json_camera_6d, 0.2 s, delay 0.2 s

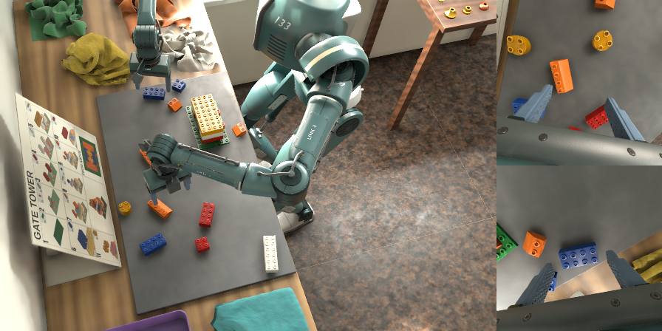R -289 -241 1654, -6 51 86, -100 -8 -2, 82. L -204 71 1437, -4 51 86, 88 -40 27, 82. Base. Camera 1373, 5 -51 -86
{"right": {"position": [-0.289, -0.241, 1.654], "rotation": [-0.062, 0.857, -0.512, -0.996, -0.083, -0.018], "gripper": 0.082}, "left": {"position": [-0.204, 0.071, 1.437], "rotation": [-0.481, -0.765, 0.428, 0.876, -0.399, 0.271], "gripper": 0.082}, "base": [0.000, 0.000, 0.000]}

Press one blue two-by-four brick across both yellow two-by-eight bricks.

{"right": {"position": [-0.289, -0.241, 1.655], "rotation": [-0.062, 0.857, -0.512, -0.996, -0.082, -0.017], "gripper": 0.082}, "left": {"position": [-0.237, 0.157, 1.407], "rotation": [-0.536, -0.736, 0.414, 0.843, -0.444, 0.303], "gripper": 0.082}, "base": [0.000, 0.000, 0.000]}
